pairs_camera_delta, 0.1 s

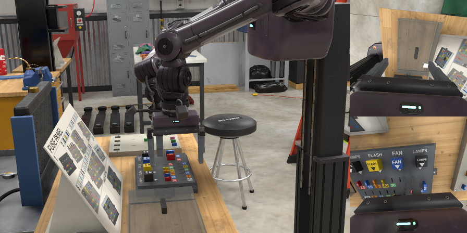R -51 118 1524, 3 96 26, -10 -26 96, 14. L 4 108 1131, 3 96 26, -99 6 -9, 110. Base. Camera 565, -3 -96 -26

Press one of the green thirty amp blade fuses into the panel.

R: position x=-12 y=-11 z=+49 rotation rx=+0.1 ry=+0.0 rz=-0.1 | L: position x=+0 y=+0 z=+0 | base forward=+0 left=+0 turn_left=+0.0
